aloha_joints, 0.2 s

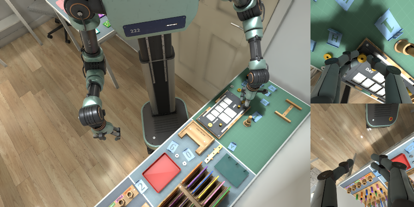R joints -5 11 114 12 -109 -85, 381 -280 202, 0 0 -100, 0 100 0, 41, tips 0 -30 145, 12 28 147, -12 28 147. L joints -33 40 94 38 -60 165, 225 449 45, 0 0 -100, 95 -31 0, 17, tips 0 18 146, 12 -16 146, -12 -16 146. Torso joints 911. Base. Camera 738 -23 1069, -50 -2 -87, 12 99 -10
[-0.576, 0.698, 1.640, 0.670, -1.046, 2.873, 0.14, 0.000, 0.018, 0.146, 0.012, -0.016, 0.146, -0.012, -0.016, 0.146, -0.087, 0.195, 1.991, 0.205, -1.897, -1.487, 0.32, 0.000, -0.030, 0.145, 0.012, 0.028, 0.147, -0.012, 0.028, 0.147, 0.911, 0.000, 0.000, 0.000]

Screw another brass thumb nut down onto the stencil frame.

[-0.575, 0.695, 1.637, 0.669, -1.046, 2.513, 0.12, 0.000, 0.020, 0.146, 0.012, -0.011, 0.146, -0.012, -0.011, 0.146, -0.087, 0.196, 1.991, 0.205, -1.897, -1.487, 0.33, 0.000, -0.029, 0.146, 0.012, 0.029, 0.147, -0.012, 0.029, 0.147, 0.910, 0.000, 0.000, 0.000]
